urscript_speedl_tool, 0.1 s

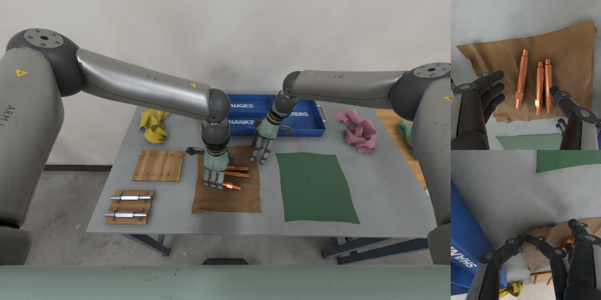R 122 638 476, -34 94 -10, 3 -9 -100, 0, tips 0 -10 145, 23 77 145, 0 5 146, -23 77 145. L -26 602 327, 0 100 -1, 24 1 97, 78, tips 0 51 145, 23 -44 147, 0 -45 146, -23 -45 146. Base. Head 0 54. Camera 668, 0 82 58, 100 0 0

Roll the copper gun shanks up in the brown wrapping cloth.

speedl(in_tool([0.000, 0.000, 0.000, 0.00, 0.00, 0.00]), a=5) # right
rq_move(255) # right
set_thumb([0.000, 0.000, 0.000]) # right
set_index([0.000, 0.000, 0.000]) # right
set_middle([0.000, 0.000, 0.000]) # right
set_ring([0.000, 0.000, 0.000]) # right
speedl(in_tool([-0.022, -0.015, 0.010, -0.01, -0.04, 0.08]), a=5) # left
rq_move(115) # left
set_thumb([0.000, -0.012, 0.000]) # left
set_index([0.000, 0.013, 0.000]) # left
set_middle([0.000, 0.012, 0.000]) # left
set_ring([0.000, 0.013, 0.000]) # left
set_base([0.000, 0.000, 0.00])
set_head([0.00, 0.00])
